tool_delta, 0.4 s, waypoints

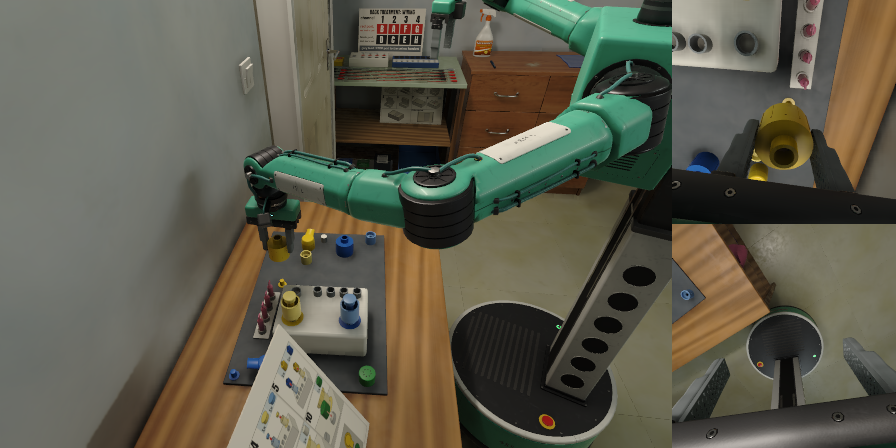R 280 288 1133, 0 100 0, 48 0 88, 110. L -147 600 690, 0 100 0, -98 0 18, 48. Base. Camera 764, -1 62 79, 100 2 0

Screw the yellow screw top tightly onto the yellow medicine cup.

R500500500500500500500 L597454462501500463491 B500500499
